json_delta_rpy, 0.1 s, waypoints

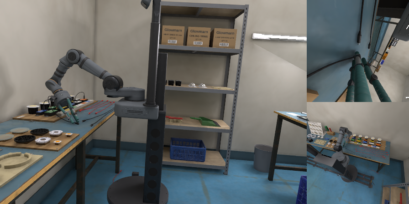R 387 175 785, -65 36 -67, -71 -59 38, 24. Base. Camera -142 1400 1124, 5 -99 -16, -100 -6 6

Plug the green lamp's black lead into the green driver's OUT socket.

{"arm": {"position": {"x": 0.0, "y": 0.0, "z": -6.2}, "rotation": {"roll": -0.2, "pitch": -0.9, "yaw": -0.2}}, "base": {"forward": 0.0, "left": -0.6, "turn_left": 0.0}}
